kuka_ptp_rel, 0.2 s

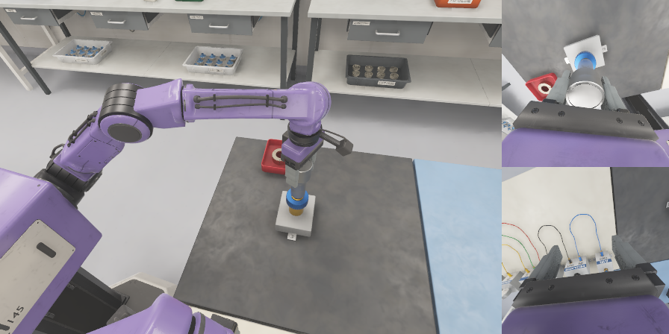R joints 123 -13 57 16 15 -145 86, 587 -27 307, 0 0 -100, 0 100 0, 94. L joints 136 7 -23 54 42 -101 166, 600 416 205, 0 0 -100, -38 -93 0, 54. Torso joints 620. Base. Camera 668 -23 756, -26 59 -76, 94 33 -7

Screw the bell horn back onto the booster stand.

R: PTP_REL {A1 -0.74, A2 -0.95, A3 0.10, A4 -2.11, A5 0.68, A6 -1.54, A7 0.53}
L: PTP_REL {A1 -0.21, A2 -0.10, A3 -0.05, A4 0.68, A5 -0.26, A6 1.05, A7 -0.59}
L: GRIP(43.8)
